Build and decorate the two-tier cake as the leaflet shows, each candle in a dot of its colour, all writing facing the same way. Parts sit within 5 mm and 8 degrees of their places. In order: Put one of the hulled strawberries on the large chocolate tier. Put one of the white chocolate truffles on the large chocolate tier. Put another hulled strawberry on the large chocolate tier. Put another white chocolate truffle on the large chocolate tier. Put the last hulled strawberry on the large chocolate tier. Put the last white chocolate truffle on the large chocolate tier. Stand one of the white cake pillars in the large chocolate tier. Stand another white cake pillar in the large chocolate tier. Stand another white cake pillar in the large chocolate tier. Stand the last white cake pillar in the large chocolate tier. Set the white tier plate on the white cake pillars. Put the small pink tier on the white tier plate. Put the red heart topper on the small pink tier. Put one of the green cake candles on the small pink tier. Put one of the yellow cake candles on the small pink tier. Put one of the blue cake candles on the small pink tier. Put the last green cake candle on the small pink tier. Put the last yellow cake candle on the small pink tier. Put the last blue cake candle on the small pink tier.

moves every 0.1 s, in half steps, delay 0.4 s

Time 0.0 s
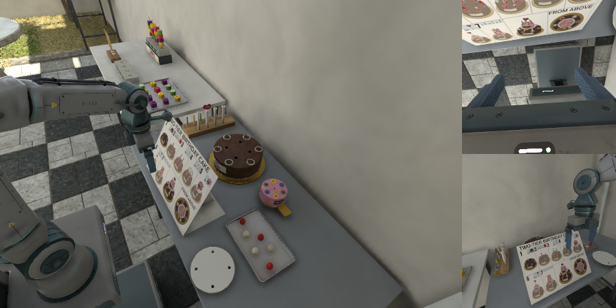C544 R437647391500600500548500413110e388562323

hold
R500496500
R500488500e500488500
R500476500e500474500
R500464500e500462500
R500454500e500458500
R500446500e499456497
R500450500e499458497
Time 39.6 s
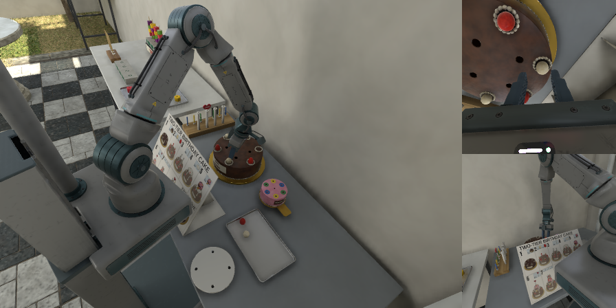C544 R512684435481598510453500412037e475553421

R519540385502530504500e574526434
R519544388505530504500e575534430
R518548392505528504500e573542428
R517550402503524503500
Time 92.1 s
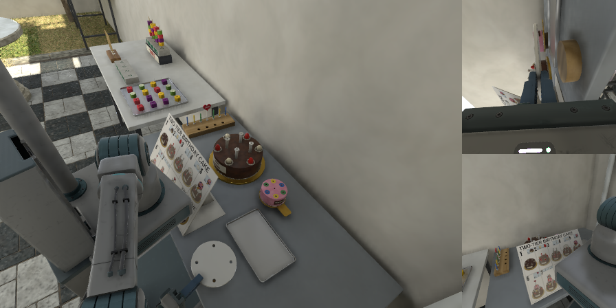C544 R485703317567505574497600497006e458612270

R562450600500466500500
R560466606500466500500e592466562
R557474609501466498500
R555482612501466498500
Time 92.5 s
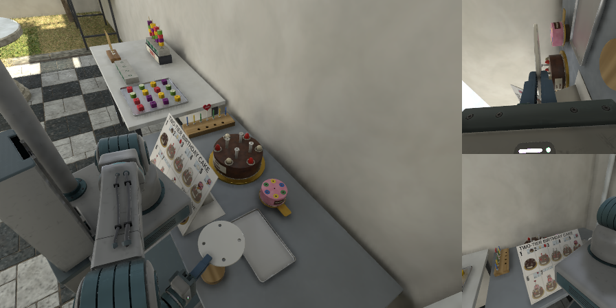C544 R493682327559500580499600500006e467593275

R551488614500466500500
R545492617500466500500
R541496619500466500500
R538500619500466500500
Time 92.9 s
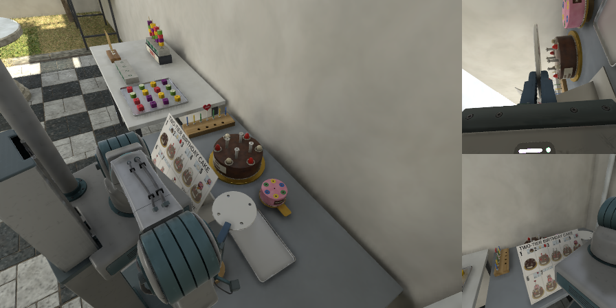C544 R505674347540501592500600500006e486585288

R533502619500466500500
R529504621500468500500
R525506623500468500500
R520508622500466500500
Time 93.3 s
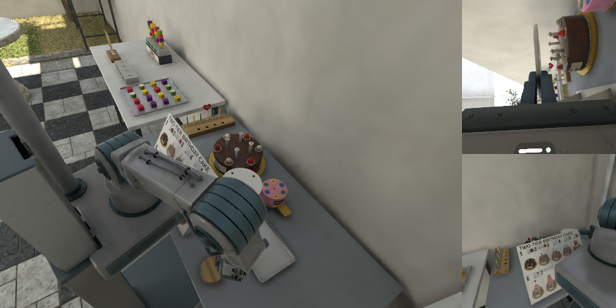C544 R518671375511500599500600500006e503584304

R517512622500466500500
R512512622500468500500
R506514623500468500500
R502516619500466500500
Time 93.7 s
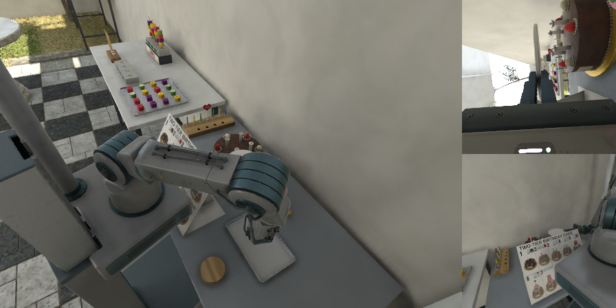C544 R524672402486500599500600500006e516588324

R498516611500468500500
R494516584502480501500
R495514553502492501500
R496508523500498500500
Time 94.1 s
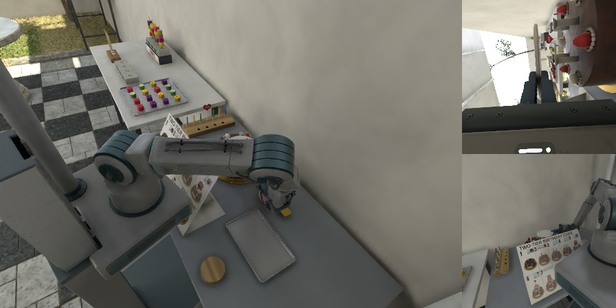C544 R527675429461500592500600500006e526595346

R500502506
hold
hold
hold
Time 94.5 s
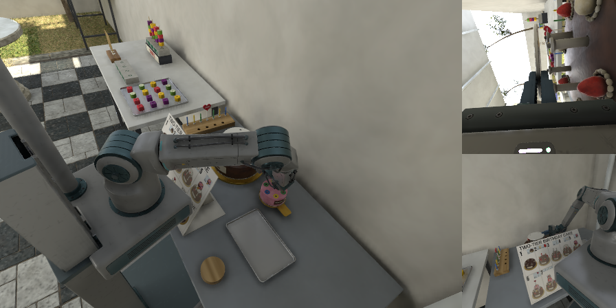C544 R526679448445500584499600500006e528604363

hold
R501500498
R504504495
R505506494503502500500
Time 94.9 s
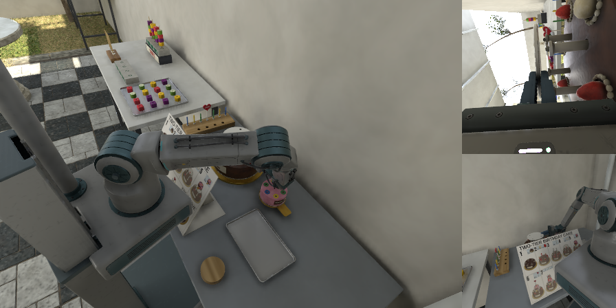C544 R526679449445500584500600500006e528604364

R504508495
R503510497500502500500
R501510498
R501510498
R500510500
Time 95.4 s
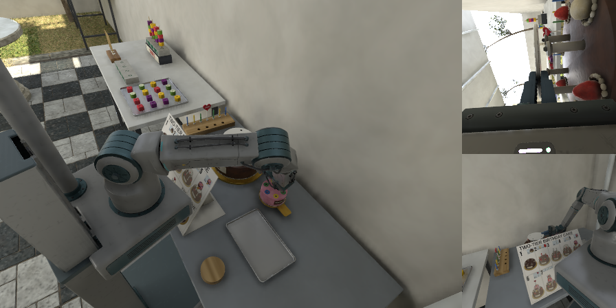C544 R527680448446499584500600501006e529605363

R500508500
hold
hold
R500500500500500500510
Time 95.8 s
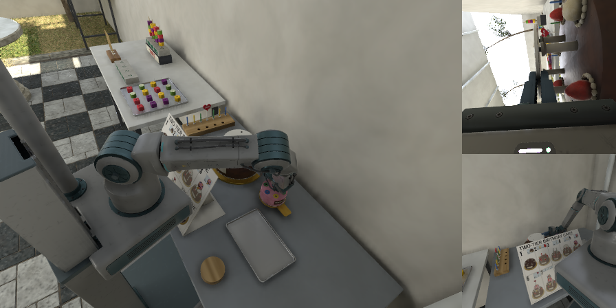C544 R528682447447500585500600500006e529607363

hold
hold
R506500490
R518500473
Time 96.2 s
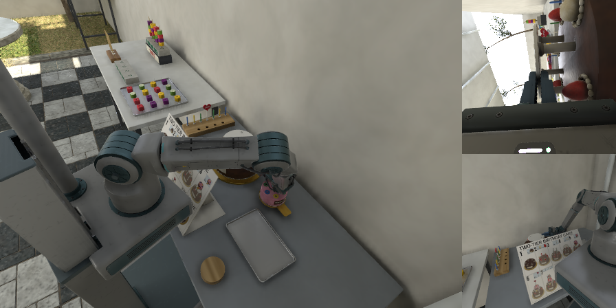C544 R528683447447499585500600501006e529608363

R529500456
R534500447
R538498443497502500500
R544496438
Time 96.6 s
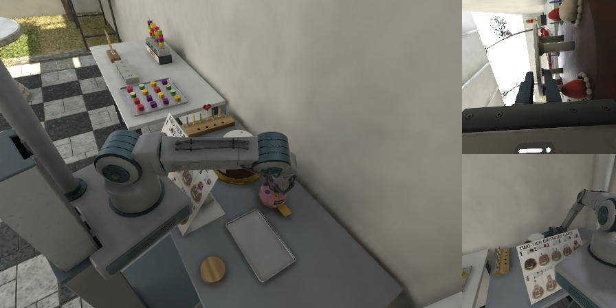C544 R529683446447499585500600501016e529608363

R556498427498506499500
R572504414495512496540
R578510401493516496540e496510455
R576514397493516496540e493514455
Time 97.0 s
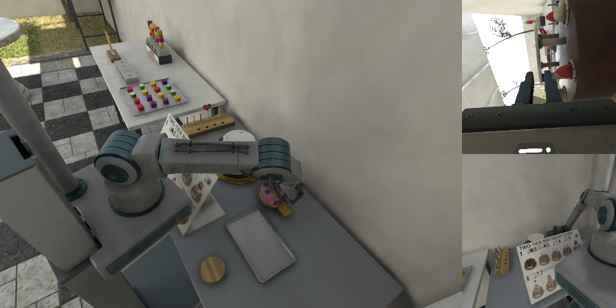C544 R536683434447501585500600499016e529608357

R572516393492514494500e493520455
R569516388491512492500
R559518387491512492500
R552518389491510492500
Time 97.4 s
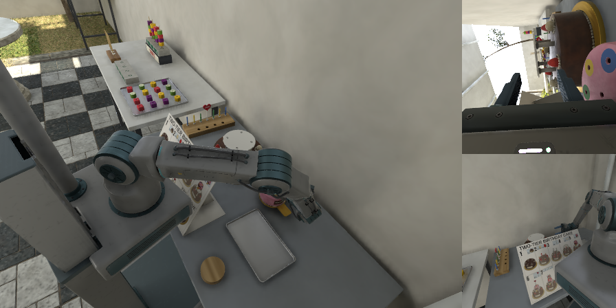C544 R551684414455505589502600495067e528609348

R539520407492508494500
R523522438495504496500
R510518469497502497500
R503508490
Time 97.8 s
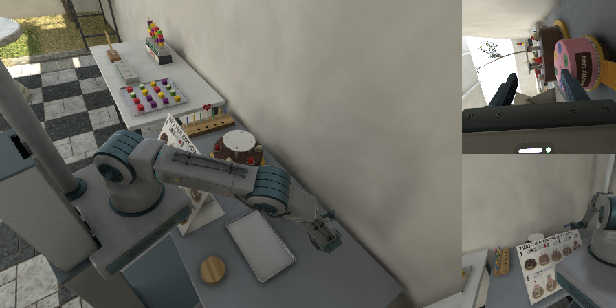C544 R565688390464513592507599488067e526614338

hold
hold
R500502503
R499516502
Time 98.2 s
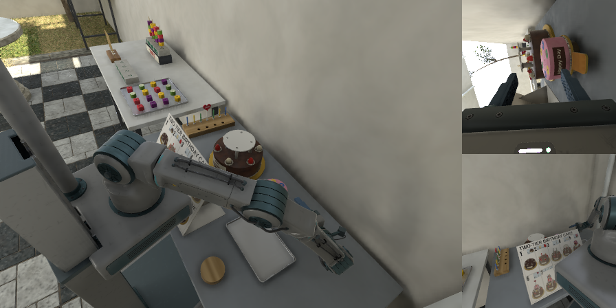C544 R569692378467518593509598485067e525621333

R499534502
R497546500
R497550503500502500500
R495548509
R493542518
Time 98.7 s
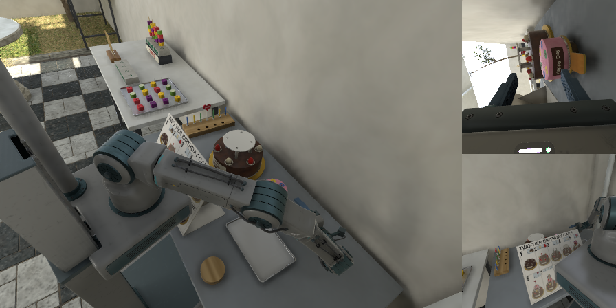C544 R569693378467518593509598484067e524623333

R491528524
R489514525
R489506525
R491504526
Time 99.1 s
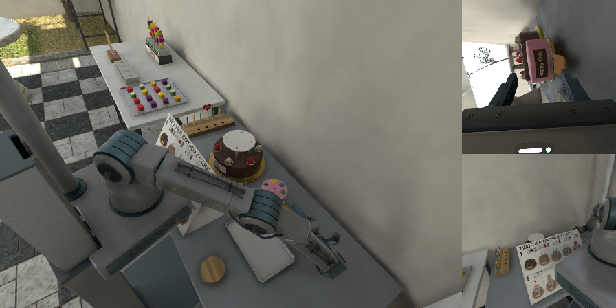C544 R569703379468518593509598484067e523633335

R491504526
R491504526
R491504526
R492504522
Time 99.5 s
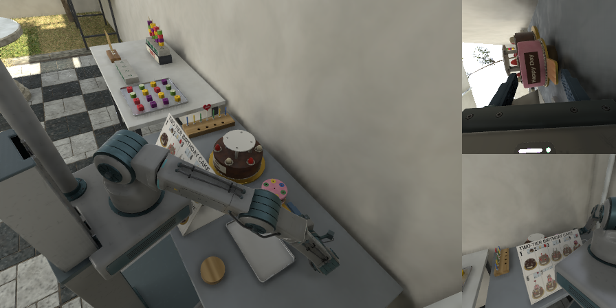C544 R567707384468518593509598484067e524634337

R494502513
hold
hold
R500500500500500500460
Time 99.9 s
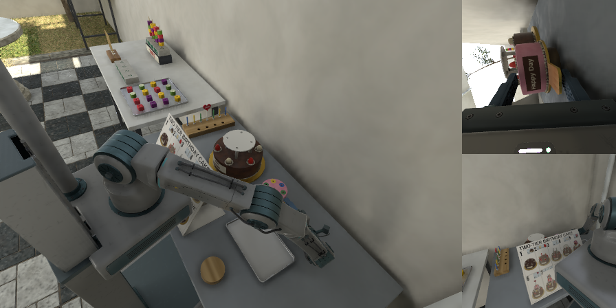C544 R565708390468518593509598484067e525632339

R500500500500500500460
R500500500500500500460
R500500500500500500482
hold
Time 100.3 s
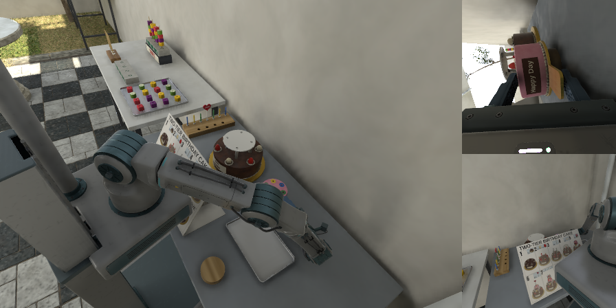C544 R564709391468518593509598484067e525632339

hold
hold
hold
R500498500500500500493
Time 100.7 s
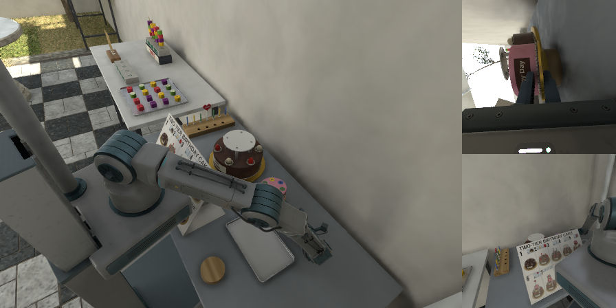C544 R564709391468518593509598484013e525632339

hold
hold
hold
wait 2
R500492500506500505500
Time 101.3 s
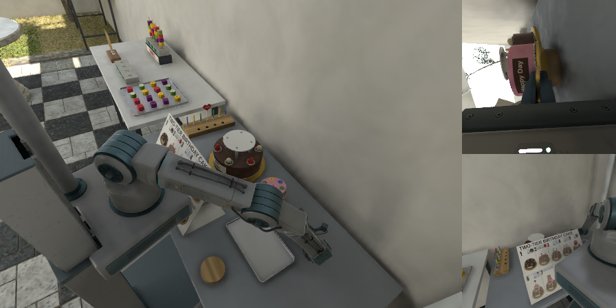C544 R564709391468518593509598484004e525632339

R501484498514500509500
R501476496521500510500
R502468494524500512500
R497456500521500512500
R493446512516500509500
R481436529509498505500
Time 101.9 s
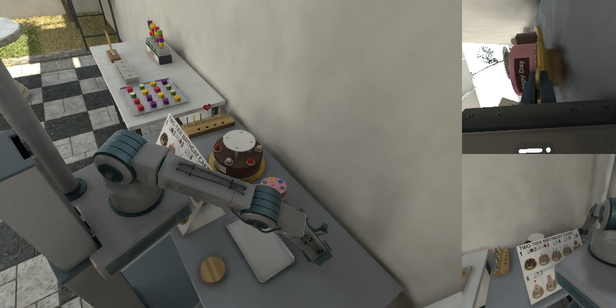C544 R564707391467513594506599488005e524634339

R471432544
R465432554502496501500
R461438559
R459444565500494500500e506426524
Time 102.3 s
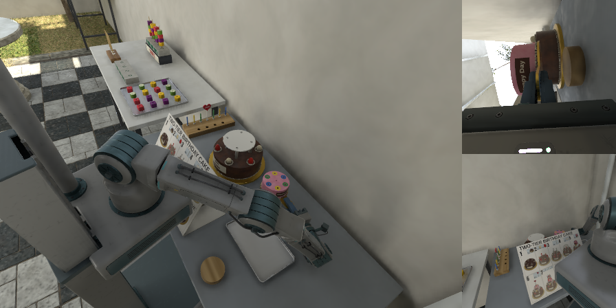C544 R564699391467498594499600502005e524635337

R456450568501494498500e505436531
R453458571503494500500
R455462572502494501500
R454470573502494501500
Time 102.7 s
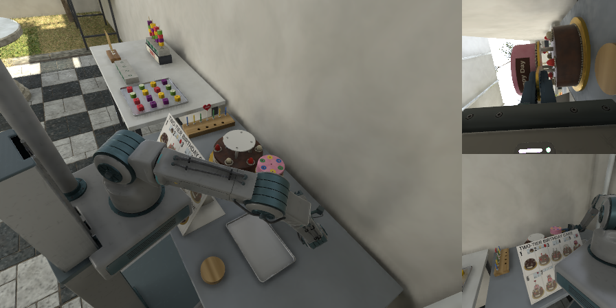C544 R557685403465496594498600503005e526616337

R451480577502494501500
R451492577502494501500
R452498575
R456508568502496501500
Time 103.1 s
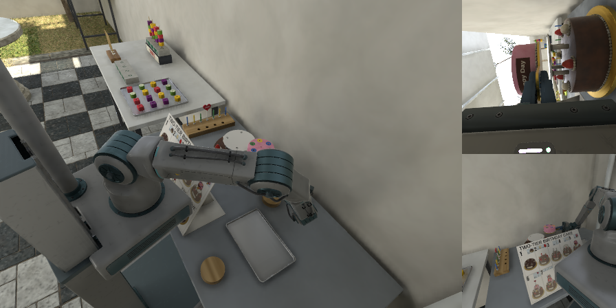C544 R548676418461497592499600503005e527603344

R464516556502494501500
R476520537
R488518521
R494510508
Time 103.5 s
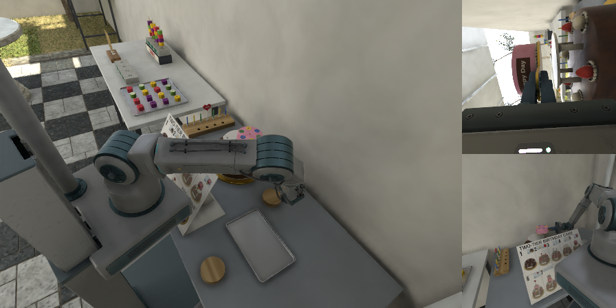C544 R538673435458497591499600503005e527600351

hold
hold
hold
hold
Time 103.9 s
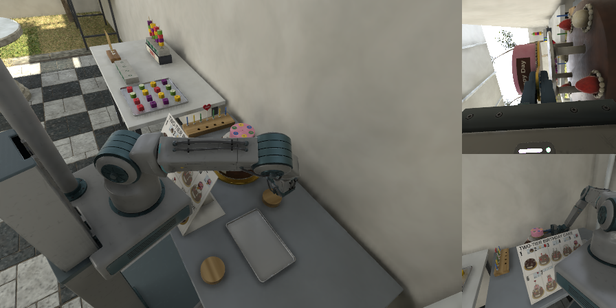C544 R532678444456497590498600503005e528604357

R500500500503500503500
R499504502
R500508503503500503500
R500510503
R500510500
R500508500
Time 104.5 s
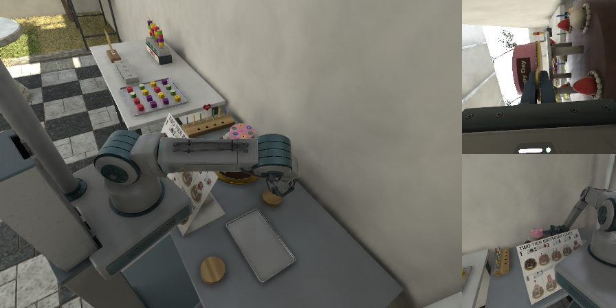C544 R532678444456496590498600504005e528605357

R500508500
hold
hold
hold
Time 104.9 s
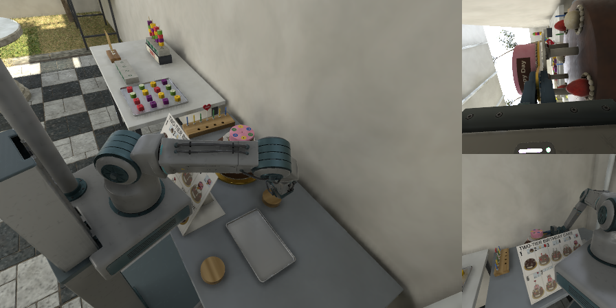C544 R532681445456495590497600504005e529607358

R500500500500500500511
hold
hold
hold
R502500494
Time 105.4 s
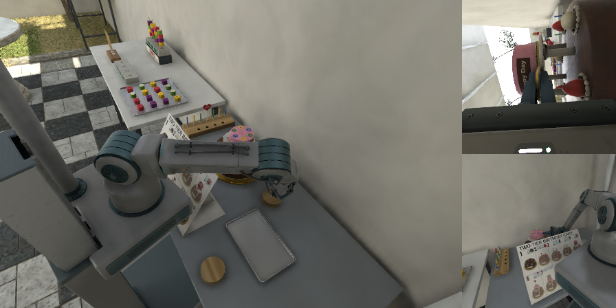C544 R532682445456495590497600504005e529609358

R511500478
R519500459
R527500447
R527492449497498495500
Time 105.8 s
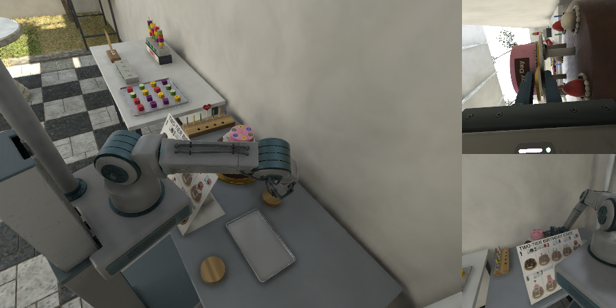C544 R532682445456495590497600504015e529609358

R519472469490488478500
R512454489483480462500
R506446505477474452500
R501446511476470448539
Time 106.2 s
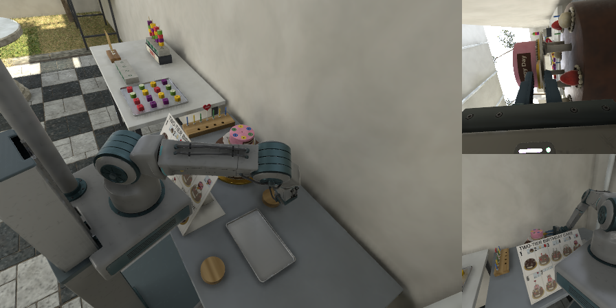C544 R536682437456495590497600504015e529609354

R500448513475470445500
R500450513477470444500
R501450511478470445500
R501452511480468444500
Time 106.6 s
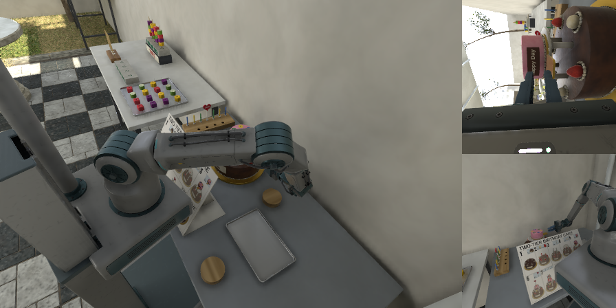C544 R539673433447518583522597493015e526592357

R502456510481466445500
R501462508481466445500
R501470508481464448500
R498478509483460449500
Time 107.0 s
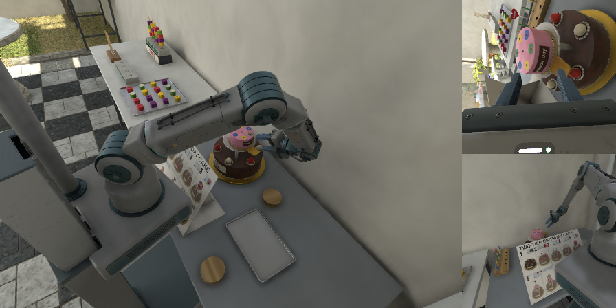C544 R539664436444550566557581487054e516568368

R496492507482458450500
R493506505481456455500
R490522505481452458500
R489538507480450462500
